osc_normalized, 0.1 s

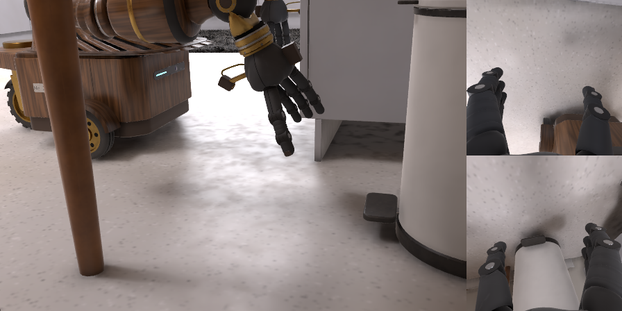R 548 -359 156, 41 13 -90, 1 99 14, 126, tips 0 -75 145, 23 74 147, 0 74 147, -23 74 147. L 347 237 200, 0 0 -100, 0 -100 0, 126, tips 0 76 145, 23 -74 147, 0 -74 147, -23 -74 147. Camera 720 -1132 380, -33 89 -33, 94 34 -4

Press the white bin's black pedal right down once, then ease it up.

[0.129, 0.045, -0.025, 0.020, -0.054, -0.004, -1.00, 0.000, 0.000, 0.000, 0.000, 0.000, 0.000, 0.000, 0.000, 0.000, 0.000, 0.000, 0.000, 0.000, 0.000, 0.000, 0.000, 0.000, 0.000, -1.00, 0.000, 0.000, 0.000, 0.000, 0.000, 0.000, 0.000, 0.000, 0.000, 0.000, 0.000, 0.000]
